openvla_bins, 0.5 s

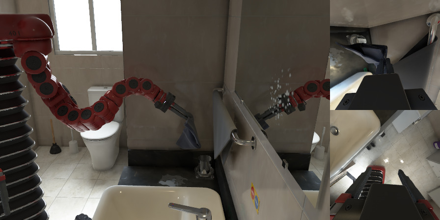R -418 252 656, 0 94 33, -74 22 -64, 80. L 103 32 1264, 81 56 16, 58 -76 -30, 6. Camera 1626, 0 -94 -33

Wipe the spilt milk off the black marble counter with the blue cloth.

128 128 128 128 128 128 255 131 186 129 128 123 141 18
